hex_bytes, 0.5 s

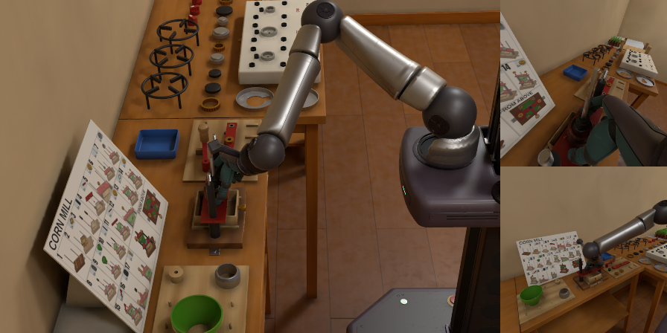R -138 1178 1379, -45 89 -7, -15 0 99, 69, tips 15 4 125, 24 89 125, 7 89 125, -10 40 66, -22 39 60. Base. Camera 1279, -3 63 78, 100 5 0

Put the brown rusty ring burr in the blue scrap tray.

7F87F97FD8008008007337F48588037FA77B8048007887FE800800800800800800800800800
